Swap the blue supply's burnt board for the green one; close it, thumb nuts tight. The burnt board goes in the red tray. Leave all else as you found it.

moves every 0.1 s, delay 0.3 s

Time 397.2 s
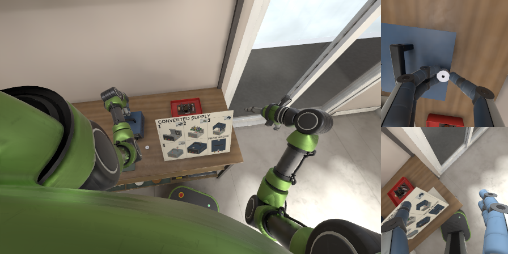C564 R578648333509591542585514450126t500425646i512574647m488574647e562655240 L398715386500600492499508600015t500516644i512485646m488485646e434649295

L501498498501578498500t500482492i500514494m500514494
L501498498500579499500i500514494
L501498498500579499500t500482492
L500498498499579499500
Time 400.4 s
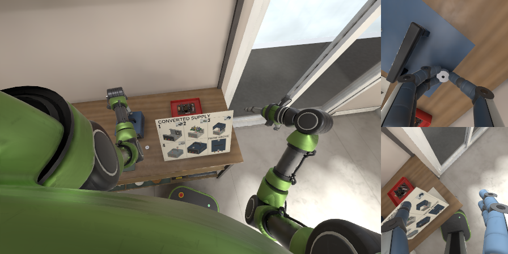C564 R578648333509591542585514450126t500425646i512574647m488574647e562655240 L398715386504600494441507581013t500515644i512485646m488485646e438649295

L499497498500427501500
L499498497499424501500
L499498497499422502500
L500498497499422501500i500498500m500499500
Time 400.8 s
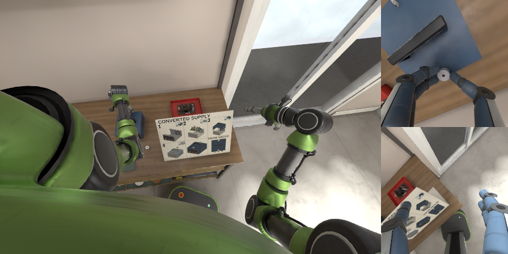C564 R578648333509591542585514450126t500425646i512574647m488574647e562655240 L398714386508600497412508546019t500519645i512483646m488482646e438648298

L500499497499421501500t500502500m500498500
L501499497499421500500i500498500
L501498496498421500500
L502498496498422500500t500501501
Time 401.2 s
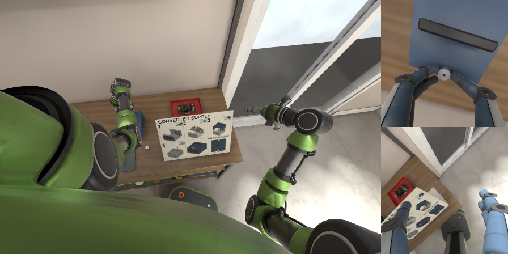C564 R578648333509591542585514450126t500425646i512574647m488574647e562655240 L398714386507600504408508462022t500520645i512481646m488481646e436642309

L502498496498422499500i500499500
L502498497499422499500
L502498497499422499500
L502498498500422499500
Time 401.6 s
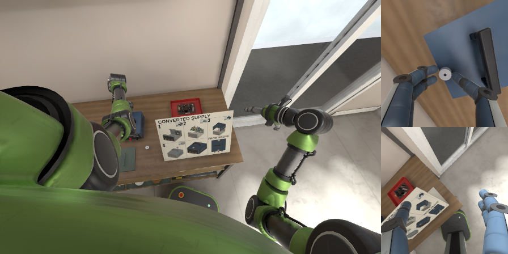C564 R578648333509591542585514450126t500425646i512574647m488574647e562655240 L398714385500600508482508402026t500522645i512479646m488479646e428631321

L502498498500422498500
L503498499501421498500
L502499499501421498500
L502499500501421499500
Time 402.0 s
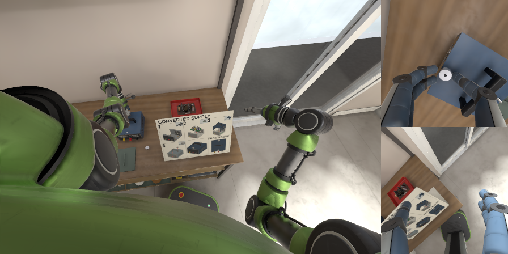C564 R578648333509591542585514450126t500425646i512574647m488574647e562655240 L398714385494600506565508424027t500522646i512479646m488479646e424631320

L502499500501421499500
L502499500501421499500
L501498500501422499500
L500498500502422500500t500501500
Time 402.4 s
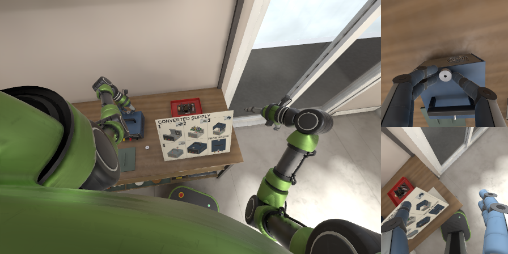C564 R578648333509591542585514450126t500425646i512574647m488574647e562655240 L398714386492600499600508503027t500522646i512479646m488479646e425639310

L500499500502422500500
L500500500502423501500
L500501500502426501500
L500501501502442501500
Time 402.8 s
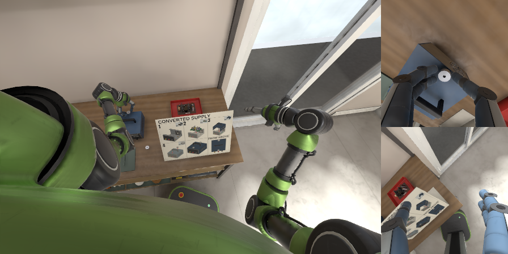C564 R578648333509591542585514450126t500425646i512574647m488574647e562655240 L398714386496600492561509579027t500522646i512479646m488479646e431646299

L500500501503464502500
hold
L500499499501495501500
hold
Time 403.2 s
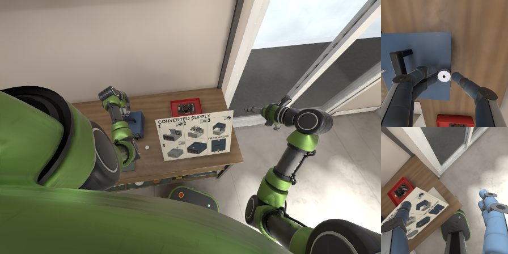C564 R578648333509591542585514450126t500425646i512574647m488574647e562655240 L398715386502600492489508599027t500523646i512479646m488479646e435649295

hold
Lt500495500i500504500m500505500
L500499499500501500500
L501499499500502500500t500495500i500504500
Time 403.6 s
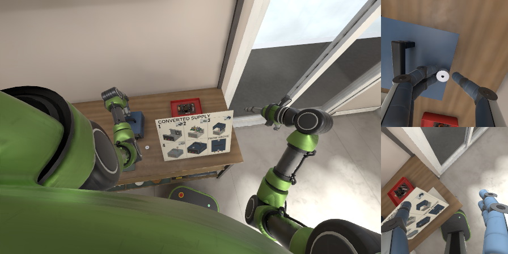C564 R578648333509591542585514450126t500425646i512574647m488574647e562655240 L398715386501600493480507598027t500523646i512479646m488479646e436649294

L501499499500503500500t500495500i500504500m500500501
L501499499500504500500t500498499i500501500m500502499
L500499499500509500500t500492497i500505498m500507498
L501499498500527500500t500488494i500510496m500511496
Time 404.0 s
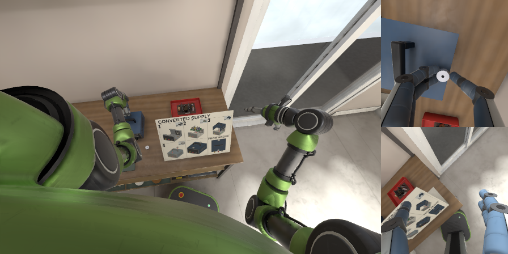C564 R578648333509591542585514450126t500425646i512574647m488574647e562655240 L398715386501600493482507598018t500518646i512482646m488482647e436649294

L501499498500547500500t500487494i500511496m500511496
L502498498500563500500t500487494m500511496
L502498498500573500500t500485494i500511497m500512496
L502498498501577499500t500483493i500512496m500513495
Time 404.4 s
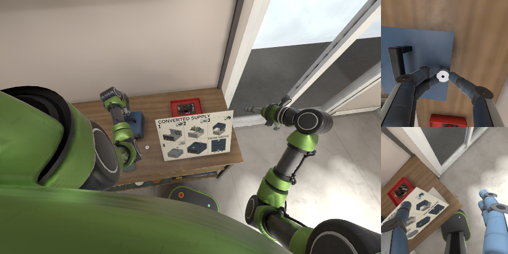C564 R578648333509591541585514450126t500425646i512574647m488574647e562655240 L398715386499600492507508599014t500516644i512485646m488484646e434648295

L501498498501579499500t500481491i500513495m500514494
L501498497500579498500
L500498497500579498500
L500498497499579499500
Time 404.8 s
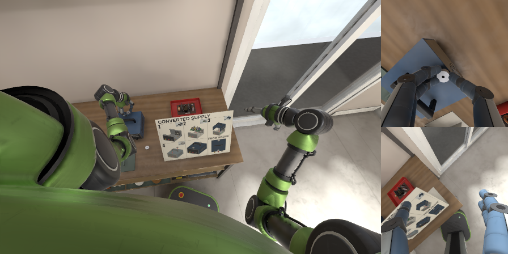C564 R578648333509591542585514450126t500425646i512574647m488574647e562655240 L398715386494600494571509570013t500516644i512486646m488485646e430646300

L499497497499579499500
L499497497499579499500
L499497497499579499500
L498497498499579499500
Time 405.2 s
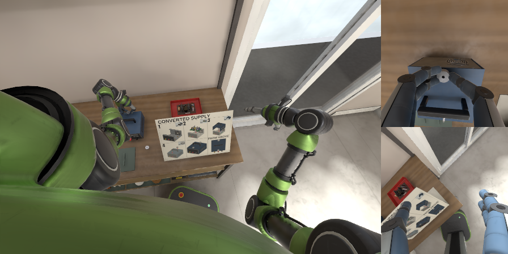C564 R578648333509591542585515450126t500425646i512574647m488574647e562655240 L398715386492600501599508489013t500516644i512486645m488485646e424638311

L498497498499579500500
L498497499499579501500
L498497499499579501500
L498497500499579502500
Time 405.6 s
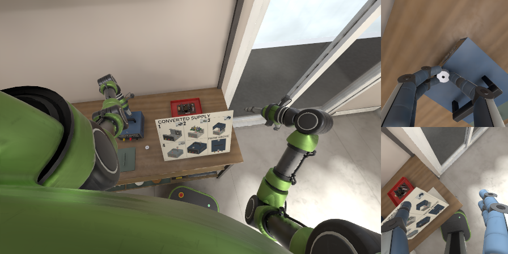C564 R578648333509591542585514450126t500425646i512574647m488574647e562655240 L398715385498600508544508411013t500516644i512486645m488485646e424629322

L498497500499579502500
L498497501500579502500
L499497501500580502500
L499497501500580502500
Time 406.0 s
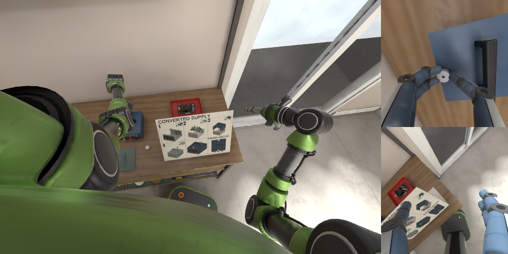C564 R578648333509591542585514450126t500425646i512574647m488574647e562655240 L398715385504600508469508405013t500516644i512486645m488485646e429632320

L500497501501580502500
L501497502501579502500
L501497501501579502500
L501497501502577501500
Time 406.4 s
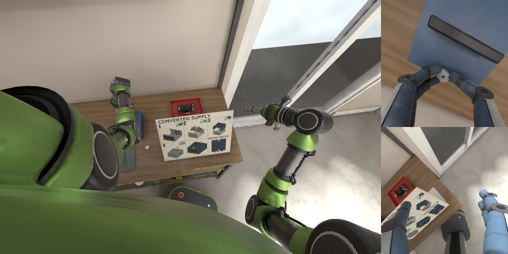C564 R578647333509591542585514450126t500425646i512574647m488574647e562655240 L398715385509600501403509476013t500516644i512486645m488485646e436643308

L501497500502575501500
L500497500502559501500
L500497500502536502500
L500497499502517501500
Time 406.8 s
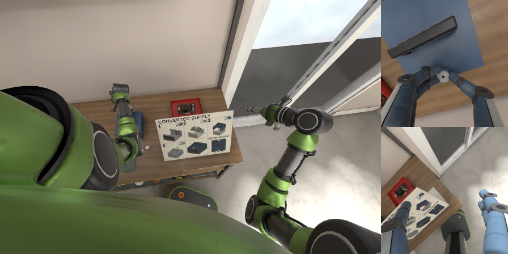C564 R578648333509591541585514450126t500425646i512574647m488574647e562655240 L398715386508600495414509550013t500516644i512486645m488485646e438647299

hold
L500497499t500488496i500508497m500510497
L500497499501500500500t500485494i500509496m500511496
L500497499501499500500t500489496i500507497m500509497
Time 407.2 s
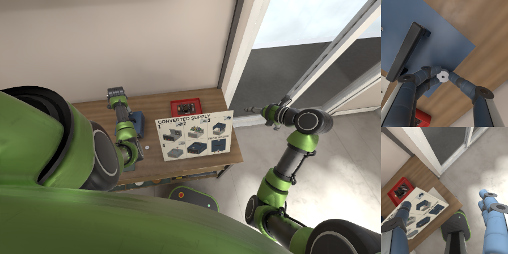C564 R578648333509591541585514450126t500425646i512574647m488574647e562655240 L398715386504600494442508581013t500515644i512486645m488485646e437649295

L500497498500494500500t500497499i500503499m500503499
L500497498500486500500t500501500i500499500m500500499
L500496498500467500500t500502500i500498500m500498500
L500496497500448500500t500503500i500497500m500497500
